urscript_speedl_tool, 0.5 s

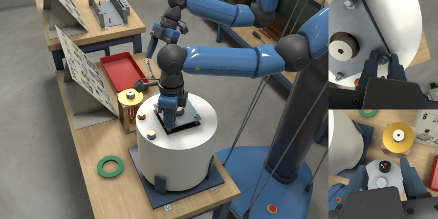R -25 678 980, -36 85 -39, -74 0 67, 56. L 24 682 661, 0 100 0, -24 0 -97, 21. Base. Camera 1691, 1 69 72, 100 -1 0

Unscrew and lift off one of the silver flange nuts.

speedl(in_tool([0.000, 0.000, 0.000, 0.00, 0.00, 0.00]), a=5) # right
rq_move(104) # right
speedl(in_tool([-0.001, 0.001, -0.001, 0.00, 0.00, 2.18]), a=5) # left
rq_move(199) # left
set_base([0.000, 0.000, 0.000])
